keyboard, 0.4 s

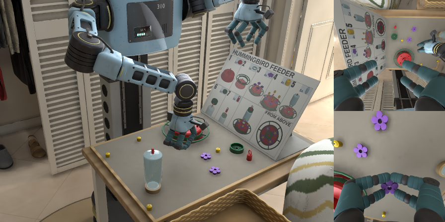R 56 644 965, 0 100 -1, -56 -1 -83, 0, tips 19 -5 108, 19 8 109, -19 16 109, -19 -16 109. L 258 333 1107, 0 100 0, -83 0 -55, 45, tips 19 31 115, 19 -31 115, -19 -31 115, -19 31 115. Base. Camera 711, 1 46 89, 100 -1 0

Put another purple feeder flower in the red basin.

R> d7 r11 w48 e16
